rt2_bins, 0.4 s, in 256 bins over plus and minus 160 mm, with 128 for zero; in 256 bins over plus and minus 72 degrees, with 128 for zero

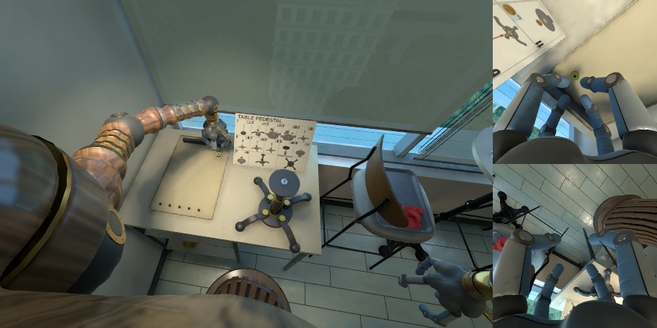R 304 -499 1129, 0 0 -100, 0 100 0, 80, tips 0 -50 179, 50 0 179, 0 50 179, -50 0 179. L 750 406 976, -1 -1 -100, -96 -29 1, 37, tips 0 28 179, 29 0 179, 0 -28 178, -28 0 179. Base. Camera 103 21 1902, 52 17 -84, 31 -95 0

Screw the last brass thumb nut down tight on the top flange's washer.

0 128 128 128 128 128 128 151 128 128 128 128 128 128 128 128 128 128 128 128 130 132 102 128 128 126 207 128 128 128 128 128 128 128 128 128 128 128 128 128 128 128
